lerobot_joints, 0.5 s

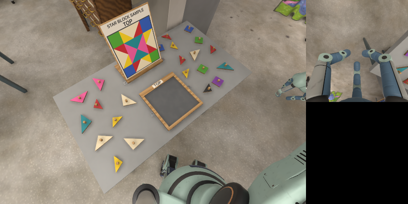R joints 25 42 78 3 54 -87, 528 -252 123, -1 -1 -100, 50 87 -1, 32, tips 0 -27 146, 20 11 146, -20 11 146. Torso joints 287. Base. Head 21 67. Camera 26 231 714, 37 14 -92, 36 -93 0
{"j1.pos": 24.8, "j2.pos": 42.5, "j3.pos": 77.8, "j4.pos": 3.0, "j5.pos": 53.6, "j6.pos": -86.7, "grip.pos": 23, "thumb_x.pos": 0.0, "thumb_y.pos": -26.9, "thumb_z.pos": 146.4, "index_x.pos": 19.8, "index_y.pos": 11.5, "index_z.pos": 146.4, "middle_x.pos": -19.9, "middle_y.pos": 11.5, "middle_z.pos": 146.4, "t1.pos": 287.4, "forward.pos": 0.0, "left.pos": 0.0, "turn_left.pos": 0.0, "pan.pos": 20.9, "tilt.pos": 66.8}

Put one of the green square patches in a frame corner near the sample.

{"j1.pos": 24.8, "j2.pos": 42.8, "j3.pos": 77.4, "j4.pos": 3.0, "j5.pos": 53.8, "j6.pos": -86.8, "grip.pos": 22, "thumb_x.pos": 0.0, "thumb_y.pos": -23.6, "thumb_z.pos": 147.1, "index_x.pos": 20.3, "index_y.pos": 11.5, "index_z.pos": 146.9, "middle_x.pos": -20.3, "middle_y.pos": 11.8, "middle_z.pos": 146.9, "t1.pos": 287.4, "forward.pos": 12.5, "left.pos": -12.9, "turn_left.pos": 2.6, "pan.pos": 20.9, "tilt.pos": 66.8}
